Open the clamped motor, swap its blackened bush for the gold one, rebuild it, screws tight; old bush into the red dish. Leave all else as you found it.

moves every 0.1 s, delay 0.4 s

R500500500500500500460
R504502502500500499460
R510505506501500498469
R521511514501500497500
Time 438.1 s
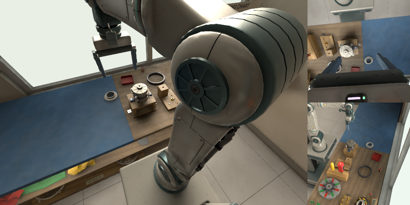C550 R468575345499600500409499459110e520525276

R531517522502500495500
R539522526503500494500
R542523528503500493500
R543523528503500493500
R543524529503500493500
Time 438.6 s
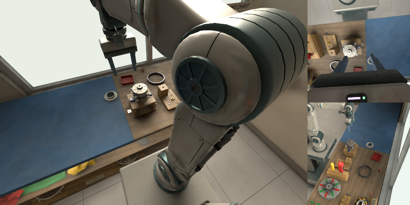C550 R475579350503600501409504459068e520525276

R543524528503500493500
R542523528503500493500
R542523529503500493500
R542523529504500493500
R542523528504500493500
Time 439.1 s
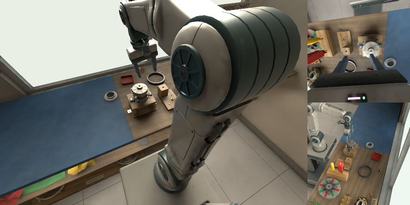C550 R497592365515599507410517460068e519525280

R542523528503500493500
R540522527503499493500
R535520524503499494500
R527514517503500495500
R517509512
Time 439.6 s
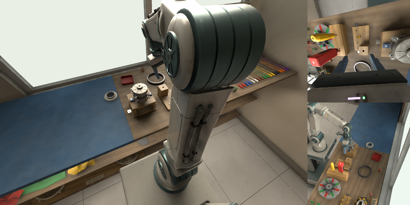C550 R519604379527596512413530462068e517526290

R509505506
hold
R501500500
R500500500500500499500
hold
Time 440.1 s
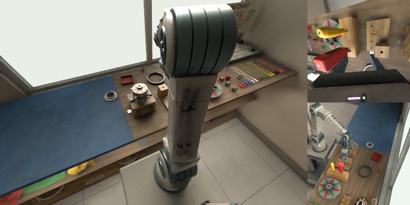C550 R532611388534593515415537462068e516528297

hold
hold
R501505501
R504513502
R507523504500501500500
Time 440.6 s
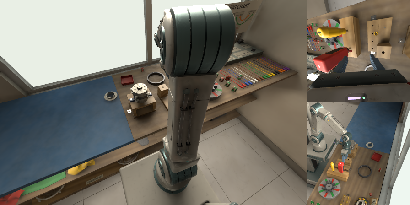C550 R532611388534593515415538462068e515528297

R509528504
R507527503
R505523502
R502516501
R502512501
R503507501
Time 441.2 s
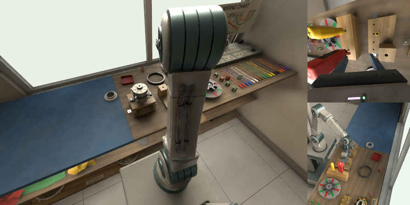C550 R535620389535593514415538463068e514529303

R505506502
R507506503
R507505502499500502500
hold
R502506500
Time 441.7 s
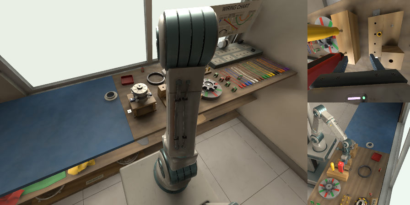C550 R537626391536592515415539464068e514530305

hold
hold
R499499499
R496492498
R493482497
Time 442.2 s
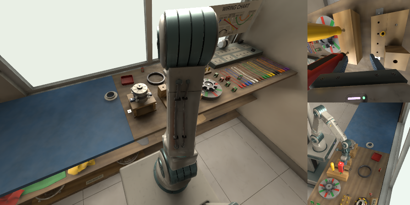C550 R538626391536592516416539464068e514530306

R490474495
R491470496
R494468498
R497460499
R499454499
R503460499
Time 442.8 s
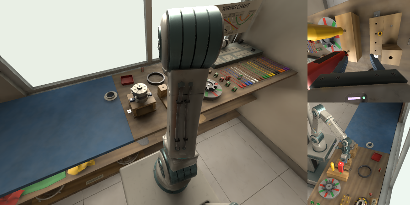C550 R535618389534593515415537463068e515529300

R508471501499501501500
R512480502498501505500
R514484503496500509500
R521487504494500514500
R528488506492500516500
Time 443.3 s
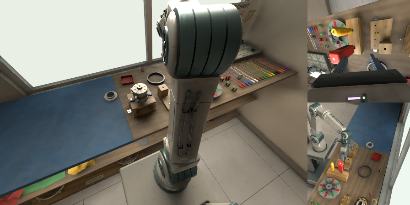C550 R535598389534593515415537463068e517527295

R532490506492500516500
R530493506494500514500
R523496504496501511500
R514497503497501507500
R506498501
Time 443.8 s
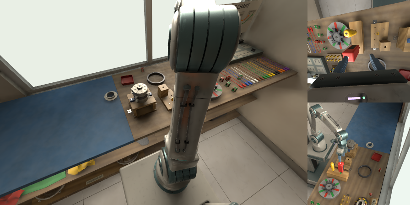C550 R545590391514599506409515461068e520530304

hold
hold
hold
hold
R498507503500499500500
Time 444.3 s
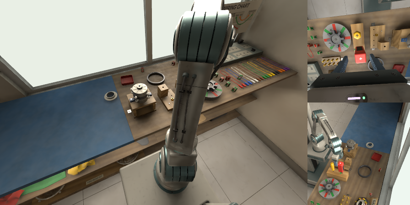C550 R553588392500600500408500461068e524532311

R496516506
R495531509
R494541509500499500500
R496545506
R498540502
R500529500
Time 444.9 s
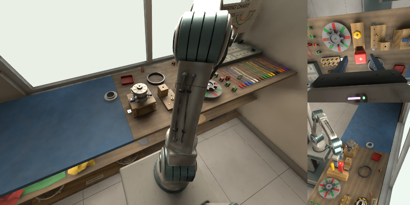C550 R553592394500600500408500460068e523533313

R500518500
R500508500
hold
hold
R500500500500500500460
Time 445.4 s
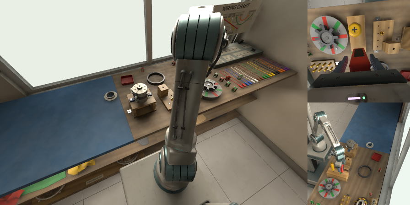C550 R551612396500600500409500459068e523535316

R500500500500500500460
R500500500500500500460
R500499499500500500490
R500499499500500500490
R500499500500500500490
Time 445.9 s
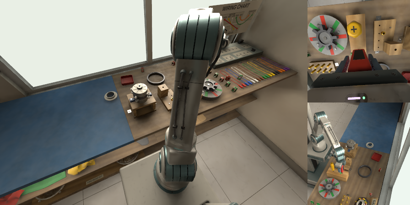C550 R551613396500600500409500459042e523535316

hold
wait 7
R500491500
R500482500
R500468500
R499456500
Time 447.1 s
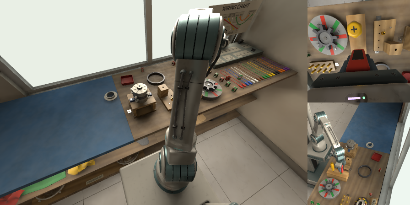C550 R551613396500600500409500459042e523535316

R496452498
R491457495
R479468488
R467476480
R459481475
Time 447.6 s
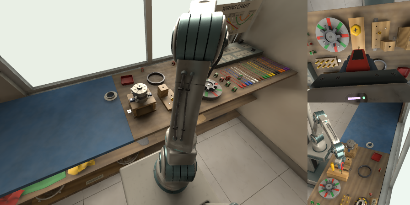C550 R551596396500600500409500459042e523533313

R457482474
R457483475
R457483474
R457483474
R457483475
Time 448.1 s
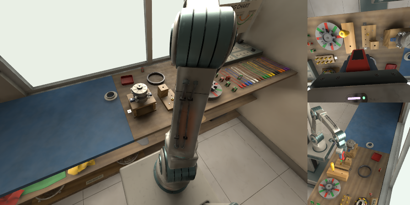C550 R534584386500600500409500459042e520529300

R457483475500500500500
R456483475
R457482474
R458483475
R462485477
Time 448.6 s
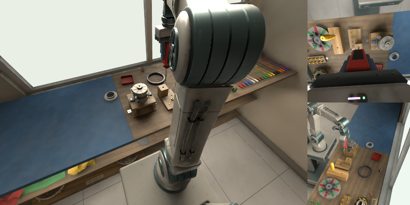C550 R512576373500600500409500459042e519526287

R467487481
R477490486
R486494492
R494497496
R498499499
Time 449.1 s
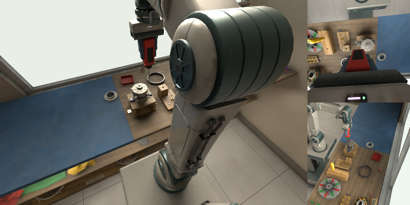C550 R492568361500600500409500459042e519525280

hold
hold
hold
hold
hold
hold
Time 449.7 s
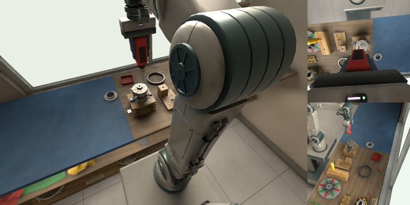C550 R488567359500600500409500459042e519525279

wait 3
R506504496
R511509493
R515518490499500500500
R513524491
R508525494499500499500
R504520498
R501515500
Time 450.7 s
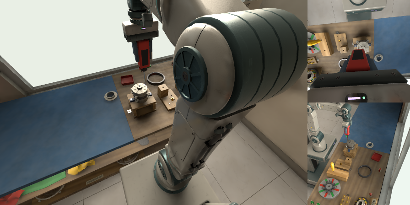C550 R492573356500600499409500459042e520525276

R500511500
R500508500
hold
hold
hold
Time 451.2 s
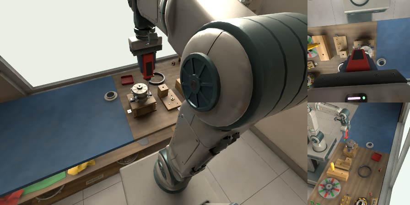C550 R493580355500600499409500459042e521525274

hold
hold
hold
hold
hold
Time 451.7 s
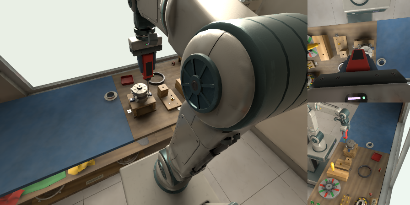C550 R493580355501600499409500459042e521525274

hold
hold
hold
hold
hold
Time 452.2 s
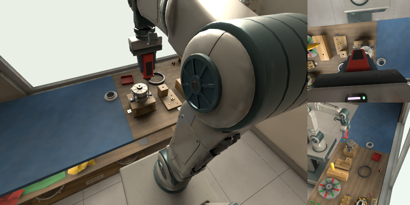C550 R493579355501600499409500459042e521525274

hold
hold
hold
hold
hold
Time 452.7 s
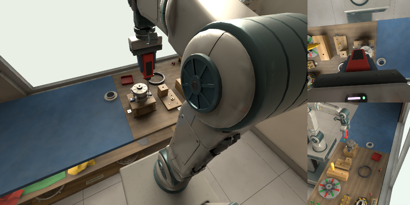C550 R493579355501600499409500459042e521525274

hold
hold
hold
hold
hold
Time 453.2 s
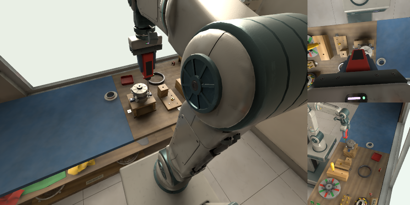C550 R493579355500600499409500459042e521525274

hold
hold
hold
hold
hold
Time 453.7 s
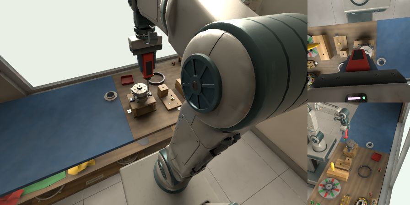C550 R493579355501600499409500459042e521525274

hold
R500504501
R500497501
R498485500
R494475498
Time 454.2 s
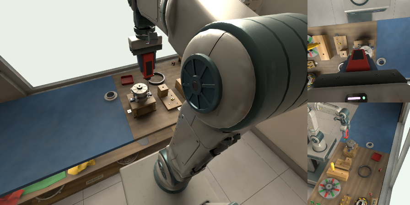C550 R493579355501600499409500459042e521525274

R483479492
R472490488
R467497485
R470501487
R479509491
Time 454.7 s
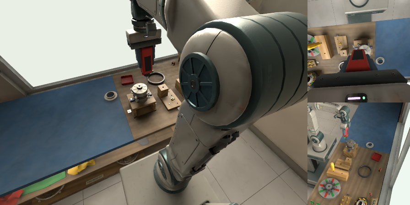C550 R490572353501600498409500459042e521525274

R488516495
R495519498
R499517499
R501513499
R501510499
